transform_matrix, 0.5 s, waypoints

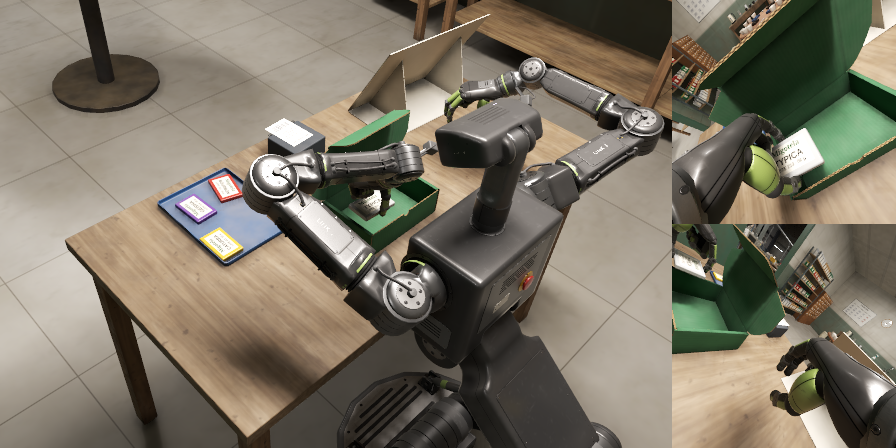R 378 -422 959, 26 20 -94, 72 61 33, 30, tips 15 24 125, 24 69 125, 6 70 125, -10 40 67, -21 39 60. L 329 -32 929, -1 -6 -100, -100 4 0, 38, tips 15 -11 125, 16 -82 125, 6 -45 62, -10 -43 56, -22 -41 51. Base. Camera -378 849 1921, 49 -53 -69, -70 -71 5
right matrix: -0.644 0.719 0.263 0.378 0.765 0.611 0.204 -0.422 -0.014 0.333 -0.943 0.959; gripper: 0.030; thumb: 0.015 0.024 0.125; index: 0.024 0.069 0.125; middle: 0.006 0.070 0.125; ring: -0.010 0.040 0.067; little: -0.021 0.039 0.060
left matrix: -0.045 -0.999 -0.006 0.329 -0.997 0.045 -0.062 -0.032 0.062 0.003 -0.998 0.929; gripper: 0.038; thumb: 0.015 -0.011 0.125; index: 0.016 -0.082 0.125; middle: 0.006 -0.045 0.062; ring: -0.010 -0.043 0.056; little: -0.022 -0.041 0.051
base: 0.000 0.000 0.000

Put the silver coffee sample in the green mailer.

right matrix: -0.644 0.719 0.262 0.378 0.765 0.611 0.205 -0.422 -0.013 0.332 -0.943 0.959; middle: 0.006 0.069 0.125
left matrix: -0.015 -1.000 -0.007 0.354 -0.997 0.016 -0.070 -0.142 0.070 0.006 -0.998 0.917; gripper: 0.022; thumb: 0.016 -0.026 0.123; index: 0.016 -0.067 0.123; ring: -0.010 -0.044 0.056; little: -0.021 -0.041 0.052
